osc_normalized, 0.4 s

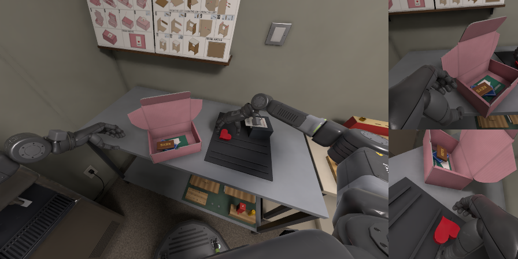R 509 -291 873, -1 0 -100, 47 88 0, 88, tips 15 -5 124, 21 98 125, 4 99 125, -12 99 122, -28 98 106. L 466 207 972, 0 -59 -81, -96 24 -17, 41, tips 15 -19 124, 21 -75 125, 4 -75 125, -13 -75 121, -28 -77 109. Base. Head -12 44. Camera 92 -17 1382, 67 -15 -73, -21 -98 1

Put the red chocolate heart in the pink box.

[0.000, 0.001, -0.199, -0.001, 0.000, -0.028, -0.53, 0.000, 0.062, 0.005, -0.001, -0.049, 0.000, -0.001, -0.050, 0.000, 0.000, -0.034, 0.000, 0.002, -0.074, 0.026, 0.000, 0.000, 0.000, 0.000, 0.000, 0.000, 0.15, 0.000, 0.000, 0.000, 0.000, 0.000, 0.000, 0.000, 0.000, 0.000, 0.000, 0.000, 0.000, 0.000, 0.000, 0.000, 0.000, 0.000, 0.000, 0.000, 0.000]
